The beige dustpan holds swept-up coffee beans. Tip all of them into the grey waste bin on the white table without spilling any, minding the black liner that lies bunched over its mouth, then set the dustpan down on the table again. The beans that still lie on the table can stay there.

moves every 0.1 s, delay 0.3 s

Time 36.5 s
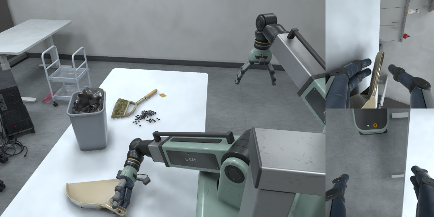C533 R594631510500600500401500517126t500425646i512574647m488574647e601580488 L456696404474530408493404471035t500526646i512474646m488475646e489667446

L506464519
L505451516
L504442512
L503441509499500500500
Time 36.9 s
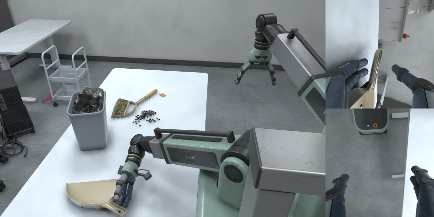C533 R594631510500600500401500517126t500425646i512574647m488574647e601580488 L457691409474530408493405471049t500534646i512467646m488468646e491662451

L502451506
L502464504
L501480502
hold
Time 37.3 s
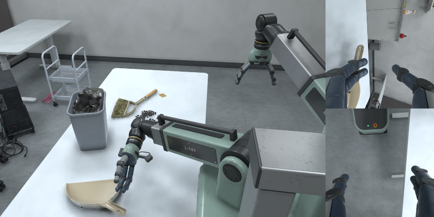C533 R594631510500600500401500517126t500425646i512574647m488574647e601580488 L458672414474530408493405471050t500534646i512467646m488467646e492647453

L500497500
hold
hold
hold
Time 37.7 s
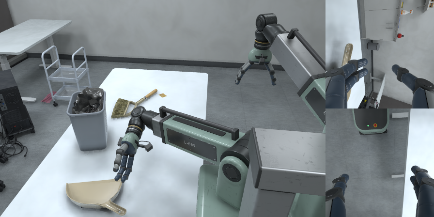C533 R594631510500600500401500517126t500425646i512574647m488574647e601580488 L458665414474530408493404471050t500534646i512467646m488467646e492643454

hold
hold
hold
hold
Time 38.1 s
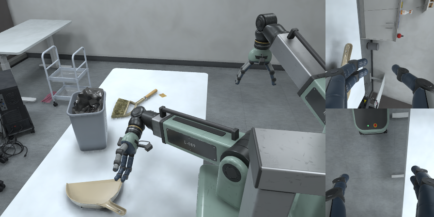C533 R594631510500600500401500517126t500425646i512574647m488574647e601580488 L458665414474529408493404472050t500534646i512467646m488467646e492643454

hold
hold
hold
hold
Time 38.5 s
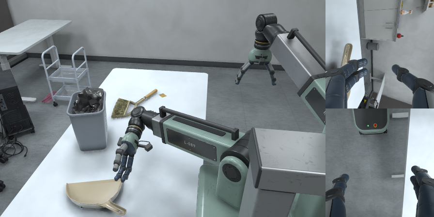C533 R594631510500600500401500517126t500425646i512574647m488574647e601580488 L458665414474529408493404472050t500534646i512467646m488467646e492643454

done
